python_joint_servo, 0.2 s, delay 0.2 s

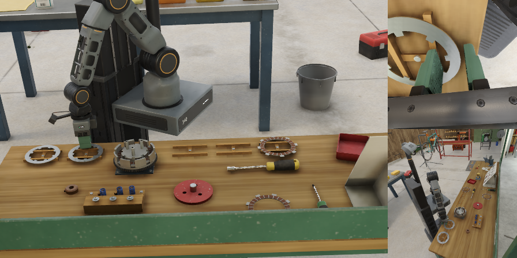R joints 113 25 130 1 24 -150, -73 -315 827, 0 -1 -100, -60 80 -1, 31. Torso joints 474. Base. Camera 1025 -1490 1740, -43 76 -49, 88 47 -4
arm.servo_j([1.972, 0.445, 2.265, 0.009, 0.427, -2.621])
arm.gripper.move(0.031)
torso.move(0.474)
base.move(0.000, 0.000, 0.000)

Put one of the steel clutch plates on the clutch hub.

arm.servo_j([1.972, 0.458, 2.261, 0.009, 0.421, -2.620])
